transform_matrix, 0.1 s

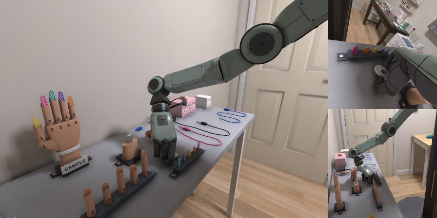R 324 498 -3, 0 0 -100, -99 15 0, 19, tips 22 29 128, 23 83 129, 8 52 87, -13 48 77. Base. Camera -157 622 349, 92 -21 -32, -23 -97 -2
matrix: -0.154 -0.988 -0.001 0.324 -0.988 0.154 0.001 0.498 -0.001 0.001 -1.000 -0.003; gripper: 0.019; thumb: 0.022 0.029 0.128; index: 0.023 0.083 0.129; middle: 0.008 0.052 0.087; ring: -0.013 0.048 0.077
base: 0.000 0.000 0.000

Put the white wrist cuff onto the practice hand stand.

matrix: -0.171 -0.985 -0.001 0.324 -0.985 0.171 0.001 0.498 -0.001 0.001 -1.000 0.004; gripper: 0.004; thumb: 0.023 0.034 0.127; index: 0.024 0.078 0.129; middle: 0.008 0.052 0.083; ring: -0.013 0.048 0.073
